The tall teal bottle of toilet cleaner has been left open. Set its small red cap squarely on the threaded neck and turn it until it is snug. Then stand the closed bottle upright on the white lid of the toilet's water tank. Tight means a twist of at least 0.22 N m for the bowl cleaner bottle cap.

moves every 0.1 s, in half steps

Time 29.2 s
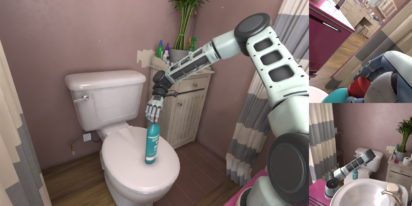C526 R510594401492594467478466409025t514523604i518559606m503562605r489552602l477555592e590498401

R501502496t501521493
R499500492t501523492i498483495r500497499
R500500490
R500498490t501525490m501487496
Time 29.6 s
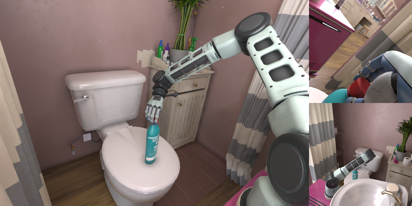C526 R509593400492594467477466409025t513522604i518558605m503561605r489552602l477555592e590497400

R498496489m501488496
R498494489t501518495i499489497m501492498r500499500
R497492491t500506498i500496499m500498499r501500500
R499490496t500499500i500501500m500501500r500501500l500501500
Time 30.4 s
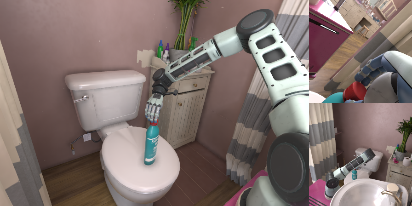C526 R509590399492594467478466409034t513518604i518563605m503566605r489557602l477559592e590495399

Rt499489500i500510500r500513500l500513500
Rt499492500i500506500m500506500r500511500
Rm500499500r500505500l500504500
R498498498r500503500
R497494495
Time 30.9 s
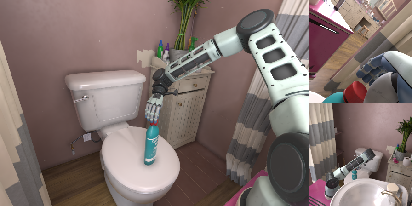C526 R509590399492594467478466409051t513508604i518571606m503572606r489570602l477573592e590495399

R495490495
hold
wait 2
Rt500502500r500496500l500496500
Rt501512499i500495499m500497499
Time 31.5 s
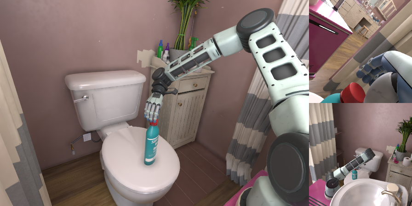C526 R508589398492594467478466409049t513509604i518571606m503571606r489569602l477570592e590495399

Rt500503500i500497500m500496500r500497500l500499499
Rt500510499i500495499m500496499l500499499
Rt500498500i500499500m500498500r500499500
Rt500498500
Rt500503501i500496501m500492501r500495500l500494500
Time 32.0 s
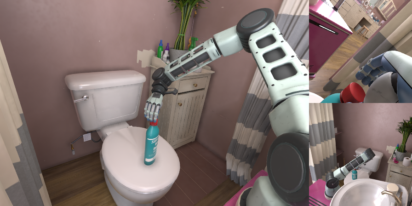C526 R508589398492594467478466409039t513515604i518566605m503567605r489567602l477568591e590495399

Rt500503500m500490500r500495500
Rt500504500i500495500m500495500r500495500l500494500
Rt500504500i500494500m500496500r500495500l500495500
Ri500495500m500499500r500495500
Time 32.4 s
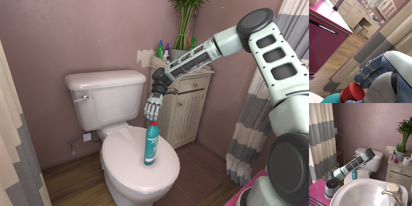C526 R508589398492594467478466409029t513518605i518560606m503560606r489560602l477560591e590495399

Rt499500500i500499500r500494500l500495500
Rt500507499i500498499m500497499r500495500
Rt500507498
R500502498t501509498i500495499m500495499r500496500l500497500
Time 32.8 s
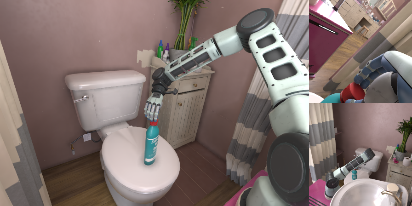C526 R508589398492594467478466409027t513520604i518558605m503560606r489554602l477556591e590494399

R500508498
R500514498t500507499r500498500
R500520498m501494499
R500524498m501495500
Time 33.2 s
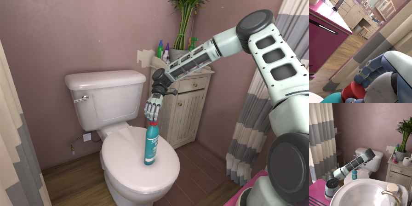C526 R508590399491594466478465409027t513521604i518559605m503561605r489552602l477554591e590496399

R500524500
R500524500
hold
R502524498
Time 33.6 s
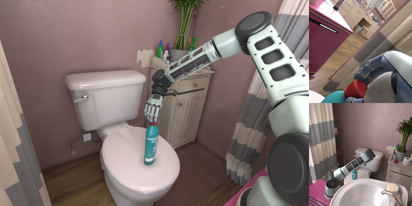C526 R508592399492594466478465409028t514522604i519561606m503563607r489553602l477554591e590497400

R502520502
R503516505t499507499m500491498
R503514505t499509498i499493499
R504510503t500510498i499493499
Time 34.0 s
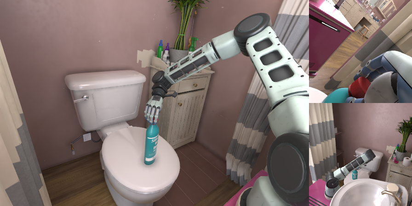C526 R509594400492594467478465409026t513523604i518560606m503562607r489553603l477554591e590498401

Rt500511497i499492498m501491497
Rt500512497i499491498r501498499
Rt500513497i499490498m501490497
hold
R502508498t501515496i499489498m500489497
R502506498t501516495i499488497
R501504496
R499502492t501518494i499487497m501488497r500498500
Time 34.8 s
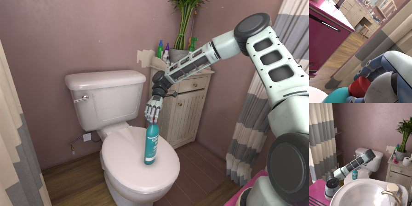C526 R509594401492594467477466409025t513523604i518560605m502562606r489553602l477554591e590498401

R500500490t501520493
R498498489
R498496487t501522492i499487496m501488496
R498496487
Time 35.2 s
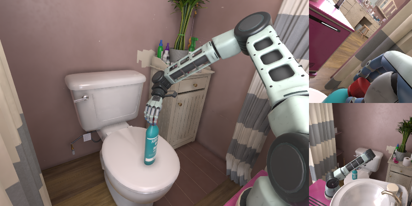C526 R509594399492594467477466409025t513522604i518559606m503562607r489553603l477554591e590497400

R498494489t501512497i499493499m500494499r500499500
R497492493t500501500i500501500m500501500r500501500
R498488498t500499500i500502500m500502500r500502500l500502500
R500482500t500498500i500503500m500503500r500503500l500503500
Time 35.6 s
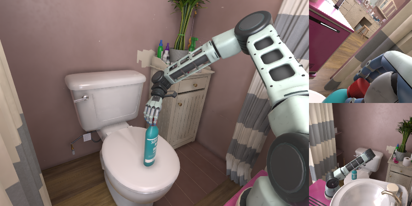C526 R508593397492594467478466409029t513520605i518560606m503563607r489553603l477554591e590496400

R500480500t500498500i500504500m500504500r500504500l500505500
Rt500494499i500507500m500506499r500510499l500510500
Rt500488500i499512500m500509499r501516499l500515500
R500498498t499490500i499510499m501505499
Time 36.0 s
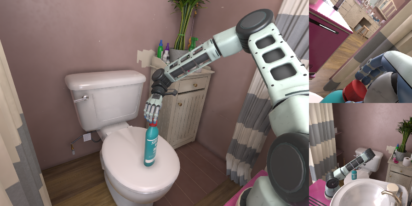C526 R508591398492594467478466409042t513514604i518568606m503569606r489564602l477565592e590495399

Ri499504499
Ri500499500r500502500
Rm500499500l500501500
hold
R499496494500498500500i500499500
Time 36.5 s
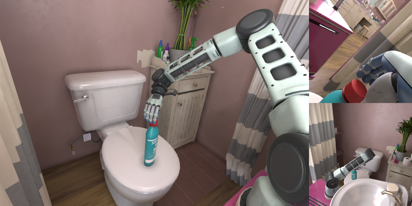C526 R508591398492594467478466409051t512508604i518571606m503571606r490571602l477572592e590495399

R499492492
R499492494500498500500
R501494496
hold
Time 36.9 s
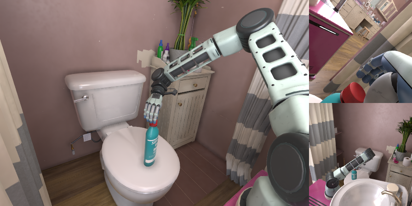C526 R508590397492594466479465409050t512508604i518571605m503571606r490571602l477572592e590494399

R500498498
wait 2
Rt500501500i500499500m500498500r500496500l500496500
R500496498t501509500i500496500m500497500r500494500l500494500
Rt500503500i500497500m500496500r500497500l500497500
Rt500510500i500490500m500489500r500491500l500494500
